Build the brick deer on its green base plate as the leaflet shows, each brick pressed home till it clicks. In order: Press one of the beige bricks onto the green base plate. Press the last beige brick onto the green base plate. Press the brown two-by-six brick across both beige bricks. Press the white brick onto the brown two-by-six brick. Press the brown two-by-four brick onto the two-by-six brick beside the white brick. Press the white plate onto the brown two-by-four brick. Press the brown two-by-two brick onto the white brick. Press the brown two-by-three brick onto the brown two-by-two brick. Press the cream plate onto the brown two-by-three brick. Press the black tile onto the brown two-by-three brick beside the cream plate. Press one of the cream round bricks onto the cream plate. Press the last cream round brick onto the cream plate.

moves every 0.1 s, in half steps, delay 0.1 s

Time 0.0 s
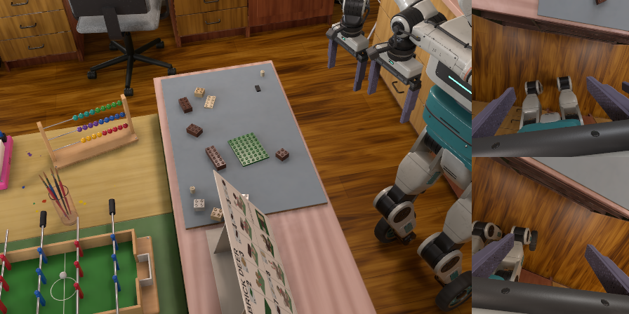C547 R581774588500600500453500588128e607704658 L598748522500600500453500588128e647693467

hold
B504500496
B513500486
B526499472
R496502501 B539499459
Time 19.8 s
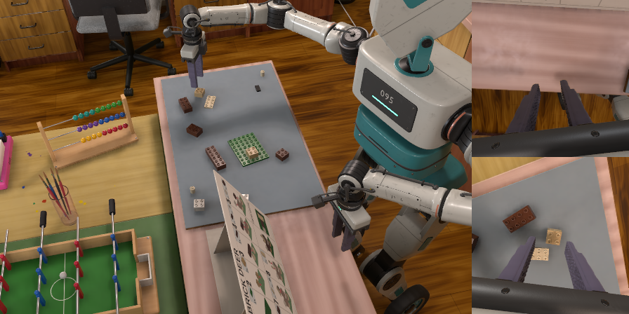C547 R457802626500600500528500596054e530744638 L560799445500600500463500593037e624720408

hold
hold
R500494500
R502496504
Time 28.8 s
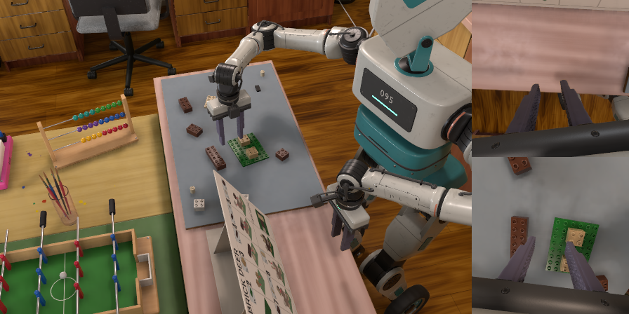C547 R485806552501600500591499542054e518753620 L559799446500600500463500593037e624720408

R441512456
R460524473500498502500
R481528487
R494520496
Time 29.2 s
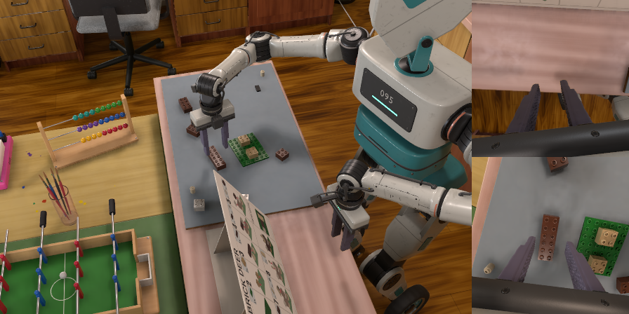C547 R474809544501600500590499543054e512754607 L559799446500600500463500593037e624720408

hold
hold
hold
R498512500
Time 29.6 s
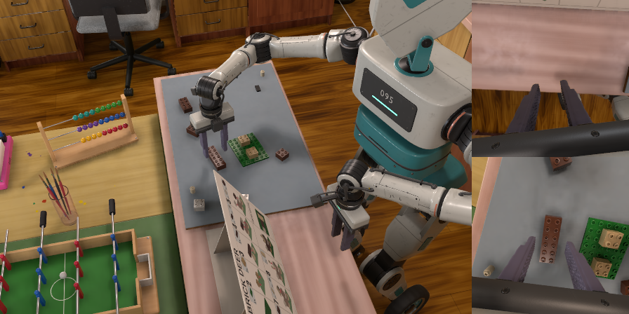C547 R474810543500600500590500543054e513755607 L559799446500600500463500593037e624720408

R498524500
R500530500
R500528500
R500522498
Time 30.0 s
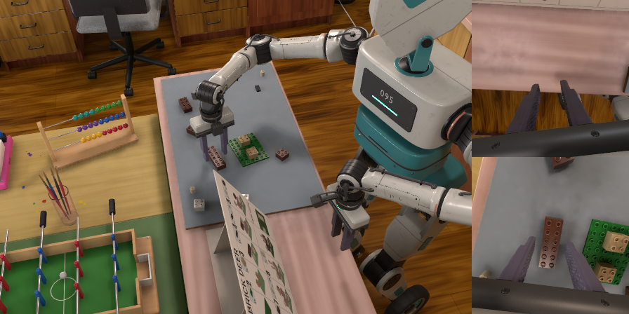C547 R474815543500600500590500543054e513756607 L559799446500600500463500593037e624720408

R500514498
hold
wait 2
R500500500500500500460
R500500500500500500460
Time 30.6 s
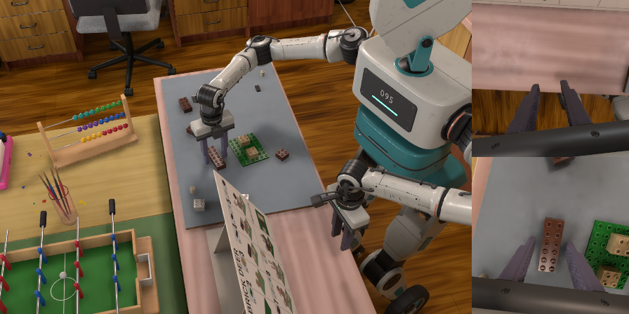C547 R473818543500600500590500543054e513758607 L559799446500600500463500593037e624720408

R500500500500500500460
hold
R500500500500500500460
R500500500500500500490
R500500500500500500490
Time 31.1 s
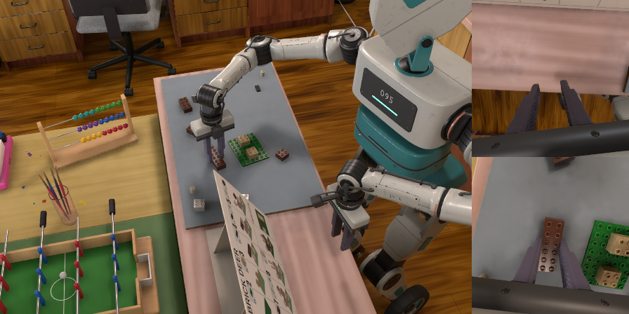C547 R473818543500600500590500543030e513758607 L559799446500600500463500593037e624720408

R500500500500500500490
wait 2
R504492502
R508478503
R525468510500502500500
R549464518
R570466527500502500500
